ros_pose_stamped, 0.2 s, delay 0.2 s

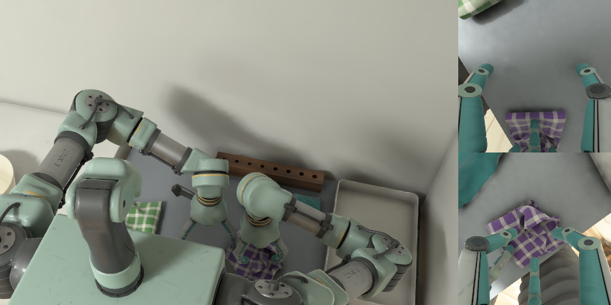R 371 -155 53, 4 -4 -100, -96 -27 -2, 65, tips 0 -41 147, 35 20 147, -35 20 147. L 409 -17 27, 0 5 -100, 96 26 1, 142, tips 0 81 147, 70 -40 146, -70 -40 146. Camera -302 -239 1205, 63 15 -76, 24 -97 0
right_pose: {position: {x: 0.3710, y: -0.1554, z: 0.0533}, orientation: {x: 0.796, y: -0.604, z: 0.027, w: 0.005}}
right_gripper: {position: 0.0654}
right_thumb: {thumb_x: 0.0000, thumb_y: -0.0410, thumb_z: 0.1469}
right_index: {index_x: 0.0354, index_y: 0.0205, index_z: 0.1468}
right_middle: {middle_x: -0.0348, middle_y: 0.0200, middle_z: 0.1469}
left_pose: {position: {x: 0.4087, y: -0.0165, z: 0.0271}, orientation: {x: -0.607, y: -0.794, z: -0.018, w: 0.016}}
left_gripper: {position: 0.1421}
left_thumb: {thumb_x: 0.0000, thumb_y: 0.0808, thumb_z: 0.1468}
left_index: {index_x: 0.0697, index_y: -0.0404, index_z: 0.1464}
left_middle: {middle_x: -0.0698, middle_y: -0.0404, middle_z: 0.1464}

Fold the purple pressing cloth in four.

right_pose: {position: {x: 0.3711, y: -0.1555, z: 0.0534}, orientation: {x: 0.796, y: -0.604, z: 0.027, w: 0.005}}
right_thumb: {thumb_x: 0.0000, thumb_y: -0.0412, thumb_z: 0.1469}
right_index: {index_x: 0.0350, index_y: 0.0200, index_z: 0.1468}
right_middle: {middle_x: -0.0352, middle_y: 0.0201, middle_z: 0.1469}
left_pose: {position: {x: 0.4085, y: -0.0169, z: 0.0210}, orientation: {x: -0.607, y: -0.794, z: -0.018, w: 0.016}}
left_thumb: {thumb_x: 0.0000, thumb_y: 0.0807, thumb_z: 0.1469}
left_index: {index_x: 0.0693, index_y: -0.0399, index_z: 0.1466}
left_middle: {middle_x: -0.0693, middle_y: -0.0406, middle_z: 0.1466}
